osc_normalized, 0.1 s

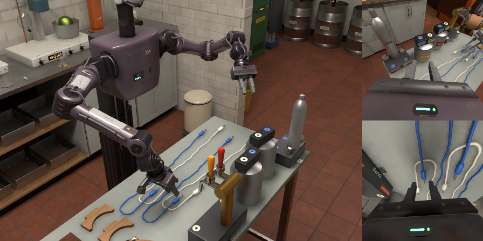R 541 -293 66, 13 42 -90, -99 2 -14, 32. L 555 232 287, 61 -53 -59, -64 -77 3, 32. Base. Camera 1248 -1088 1041, -54 66 -52, 78 63 -2

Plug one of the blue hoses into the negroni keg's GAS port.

[-0.001, -0.001, -0.007, 0.000, 0.000, 0.000, 0.41, 0.024, 0.031, -0.056, 0.051, 0.077, 0.131, 0.42, 0.000, 0.000, 0.000]
